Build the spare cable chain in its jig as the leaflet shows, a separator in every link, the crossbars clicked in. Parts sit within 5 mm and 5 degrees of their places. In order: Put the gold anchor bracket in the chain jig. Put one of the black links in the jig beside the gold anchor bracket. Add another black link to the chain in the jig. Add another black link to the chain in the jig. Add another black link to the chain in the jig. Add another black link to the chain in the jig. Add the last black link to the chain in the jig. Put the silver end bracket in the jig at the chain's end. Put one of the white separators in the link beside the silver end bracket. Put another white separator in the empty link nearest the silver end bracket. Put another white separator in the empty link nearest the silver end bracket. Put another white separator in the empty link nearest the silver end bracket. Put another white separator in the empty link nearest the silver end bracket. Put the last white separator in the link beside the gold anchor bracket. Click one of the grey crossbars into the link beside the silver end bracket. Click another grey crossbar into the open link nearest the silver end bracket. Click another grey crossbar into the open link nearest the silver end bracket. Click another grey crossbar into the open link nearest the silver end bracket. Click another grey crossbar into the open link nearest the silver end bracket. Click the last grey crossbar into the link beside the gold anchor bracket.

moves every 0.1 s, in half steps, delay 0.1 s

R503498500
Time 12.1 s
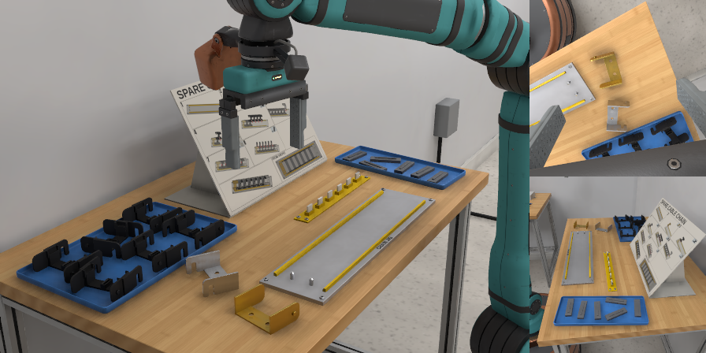C522 R501587486500600500426500433110

E505510
E516535
E533569
E548603
E559624
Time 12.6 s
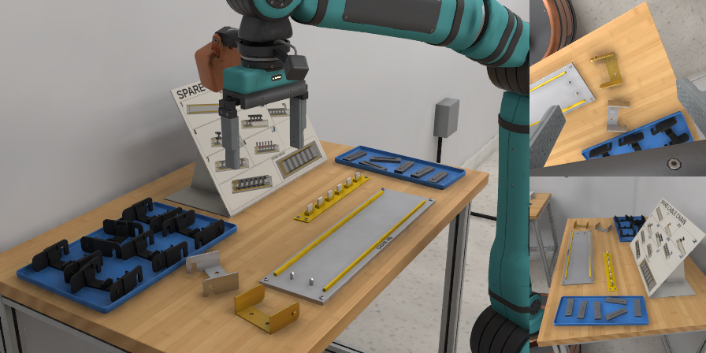C522 R501587486500600500426500433110

E560628
E554613
E539582
hold
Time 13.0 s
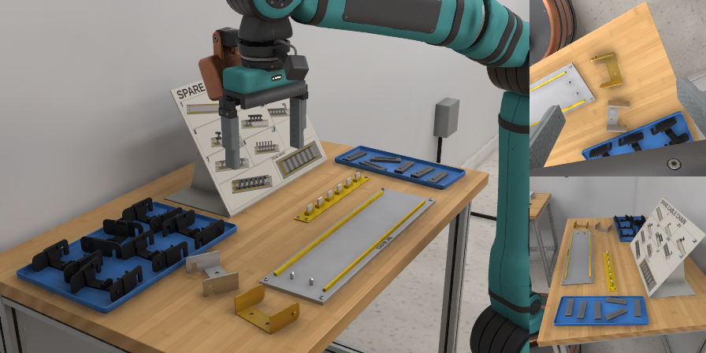C522 R501587486500600500426500433110

hold
hold
hold
hold
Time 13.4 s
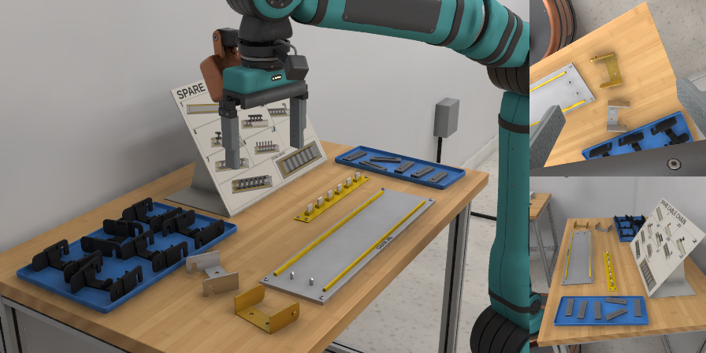C522 R501587486500600500426500433110

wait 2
R503510505500502500491
R502526510500508500500
R500556518500528500500
R498580527500550500500
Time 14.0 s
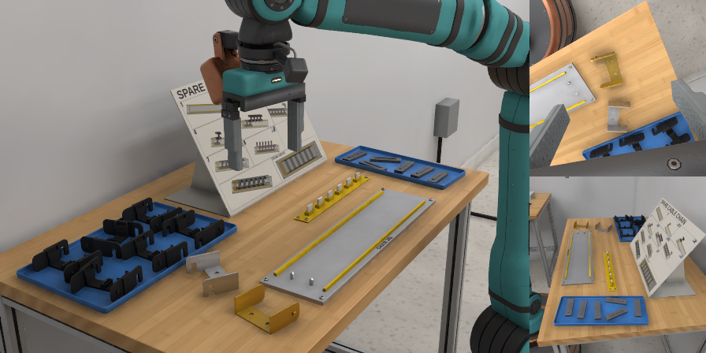C522 R501589486500600500425500434101

R498598532500570500500
R498606535502582501500
R495610534501588503500
R496612533501588503500
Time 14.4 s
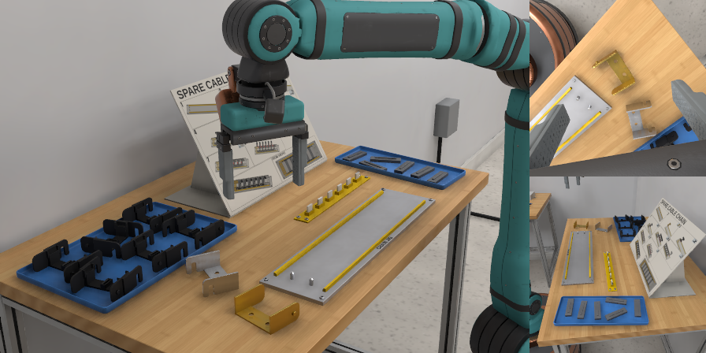C522 R500604491501600500407500464101

R497612532500588502500
R497614530500588500500
R497614528500590500500
R500614524500588500500
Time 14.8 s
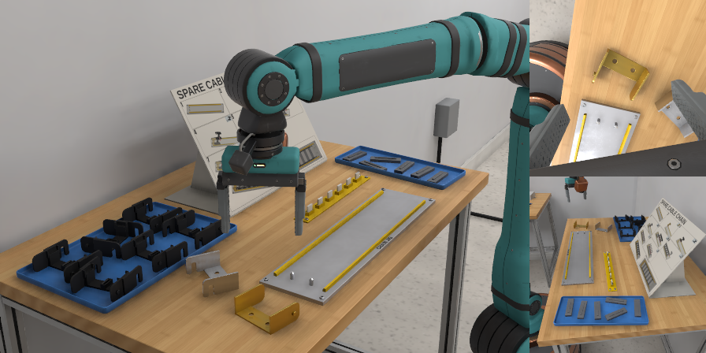C522 R499624497500600500401500516101

R499610519500584500500
R500604515500574500500
R501584509500552500500
R502560506500528500500
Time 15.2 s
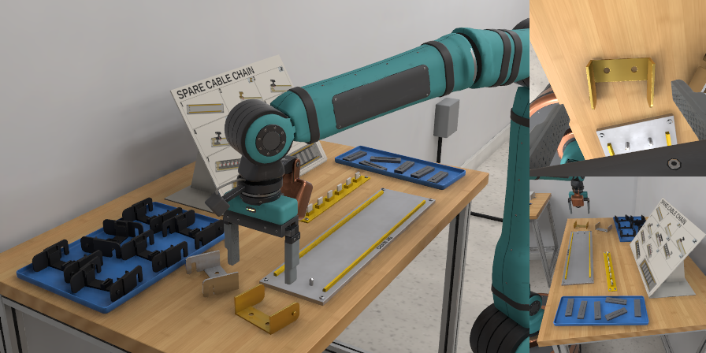C522 R498644500500600500421500562101

R503532503
hold
hold
hold
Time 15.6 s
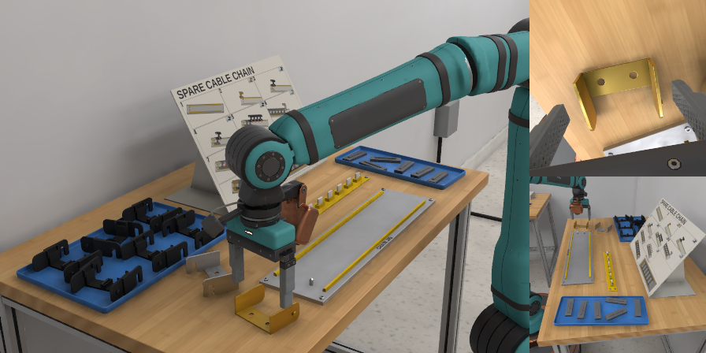C522 R498652501500600500430500571101

hold
hold
R504496499
R504494499
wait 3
